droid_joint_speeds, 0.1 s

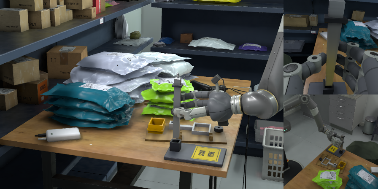R joints -61 59 -2 102 79 -77 96, 592 478 156, 97 13 -22, 14 -99 2, 14, tips 0 -19 175, 30 18 178, 0 18 178, -30 18 177. Torso joints 815. Camera 57 1751 639, 45 -84 -30, -88 -47 1

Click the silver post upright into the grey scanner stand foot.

[0.00, 0.09, -0.01, -0.05, -0.01, -0.02, 0.05, 1.00, 0.000, 0.000, 0.000, 0.000, 0.000, 0.000, 0.000, 0.000, 0.000, 0.000, 0.000, 0.000, 0.000]
